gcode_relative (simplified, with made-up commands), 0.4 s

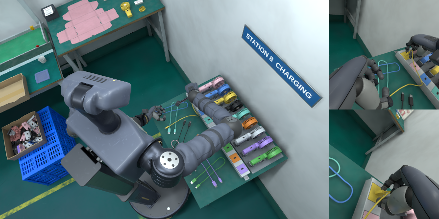R 551 54 60, 25 -5 -97, 49 87 8, 6, tips 15 32 124, 15 64 126, 6 44 71, -10 40 64, -21 39 58. L 330 79 97, 51 -65 -56, -67 -71 20, 9, tips 18 -30 106, 18 -64 107, 6 -43 74, -10 -40 65, -21 -39 59. Base. Camera 19 -386 1224, 26 39 -88, 65 -75 -14

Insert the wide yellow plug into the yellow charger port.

T1 G91 G1 X-4.2 Y-5.0 Z41.4 A0.5 B0.8 C0.0 S8.4
T1 M100 (thumb) -0.2 2.4 -0.1
T1 M100 (middle) 0.1 0.3 1.1
T1 M100 (ring) 0.1 0.0 1.6
T2 G91 G1 X-16.1 Y-5.8 Z-8.7 A8.0 B6.7 C4.8 S9.1
T2 M100 (index) -0.2 0.1 0.1
T2 M100 (middle) 0.0 0.0 -0.1
T2 M100 (ring) 0.0 0.0 -0.1
T2 M100 (little) -0.1 0.0 0.0
